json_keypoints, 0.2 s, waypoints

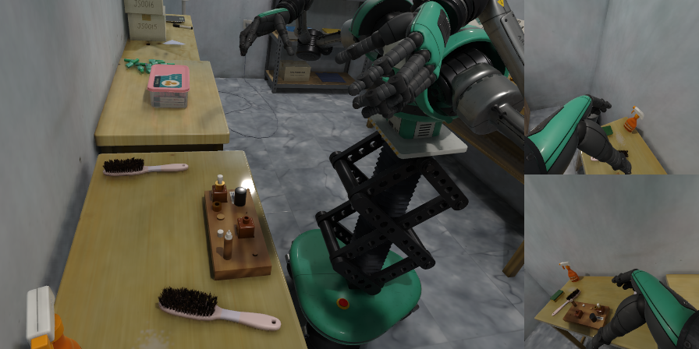R 426 -27 359, -1 79 -62, 100 6 6, 96, tips 15 -12 123, 21 106 124, 4 106 125, -13 107 122, -28 104 102. L 395 467 472, 78 -13 -61, -13 -99 4, 96, tips 15 12 123, 21 -106 124, 4 -106 125, -13 -107 122, -28 -104 102. Camera 574 903 614, -15 -81 -56, -99 11 10
{"right": {"points": [427.0, -121.4, 433.1, 368.2, -30.8, 355.0, 483.7, -23.6, 362.5], "thumb": [14.9, -12.0, 123.1], "index": [21.1, 105.6, 124.2], "middle": [3.9, 106.3, 125.3], "ring": [-12.6, 106.7, 121.6], "little": [-28.1, 104.4, 102.2]}, "left": {"points": [300.9, 482.2, 544.4, 387.7, 409.6, 474.0, 402.3, 524.5, 469.0], "thumb": [15.0, 11.9, 123.1], "index": [21.1, -105.6, 124.2], "middle": [4.0, -106.2, 125.3], "ring": [-12.6, -106.9, 121.5], "little": [-28.2, -104.4, 102.2]}}

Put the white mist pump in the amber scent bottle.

{"left": {"points": [300.9, 482.2, 544.4, 388.4, 415.1, 473.8, 401.6, 519.0, 469.3], "index": [17.1, -105.6, 124.3], "middle": [4.0, -61.8, 110.3], "ring": [-12.6, -64.9, 115.5], "little": [-26.2, -80.3, 109.2]}}
